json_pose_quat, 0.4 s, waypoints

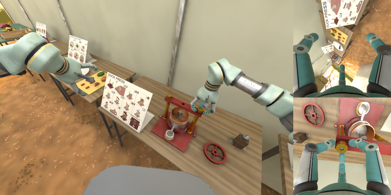R 542 -243 257, 0 0 -100, 79 61 0, 41, tips 0 -29 146, 25 14 146, -24 14 146. L 509 343 442, 64 18 -74, -71 -22 -67, 130, tips 0 74 147, 63 -36 147, -63 -36 147. Base. Head 6 44. Camera 108 9 737, 72 7 -70, 10 -100 0
{"right": {"position": [0.542, -0.243, 0.257], "rotation": [0.002, -0.440, -0.898, 0.001], "gripper": 0.041, "thumb": [0.000, -0.029, 0.146], "index": [0.025, 0.014, 0.146], "middle": [-0.024, 0.014, 0.146]}, "left": {"position": [0.509, 0.343, 0.442], "rotation": [0.282, -0.748, 0.559, -0.220], "gripper": 0.130, "thumb": [0.000, 0.074, 0.147], "index": [0.063, -0.036, 0.147], "middle": [-0.063, -0.036, 0.147]}, "base": [0.000, 0.000, 0.000], "head": [0.099, 0.764]}

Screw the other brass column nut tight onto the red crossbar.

{"right": {"position": [0.541, -0.243, 0.256], "rotation": [0.001, 0.051, -0.999, 0.002], "middle": [-0.024, 0.013, 0.146]}, "left": {"gripper": 0.131, "middle": [-0.063, -0.037, 0.147]}, "head": [0.098, 0.764]}
